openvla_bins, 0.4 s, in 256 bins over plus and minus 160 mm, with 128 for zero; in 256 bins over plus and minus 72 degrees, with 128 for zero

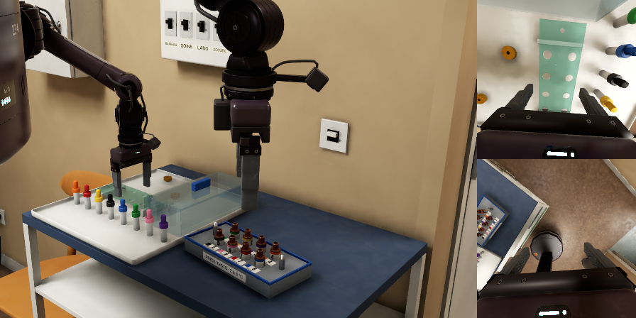R 11 33 747, -2 95 31, 5 31 -95, 110. L -296 79 1545, -2 95 31, -63 23 -74, 93. Base. Camera 620, 2 -95 -31

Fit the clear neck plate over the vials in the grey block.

128 128 128 128 128 128 255 128 144 133 128 128 128 215 128 128 128
